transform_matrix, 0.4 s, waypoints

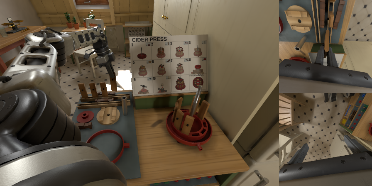R 369 -283 428, 0 0 -100, 0 100 0, 110. L 378 663 185, 18 -17 -97, 70 72 0, 11. Base. Head 52 37. Camera 94 68 539, 50 63 -60, 78 -62 0
right matrix: -1.000 0.000 0.000 0.369 0.000 1.000 0.000 -0.283 0.000 0.000 -1.000 0.428; gripper: 0.110
left matrix: -0.692 0.699 0.181 0.378 0.677 0.715 -0.172 0.663 -0.250 0.003 -0.968 0.185; gripper: 0.011
base: 0.000 0.000 0.000
head: 0.900 0.640

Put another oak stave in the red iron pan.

left matrix: -0.222 0.974 0.051 0.369 0.949 0.228 -0.218 0.607 -0.224 0.000 -0.975 0.235; gripper: 0.000
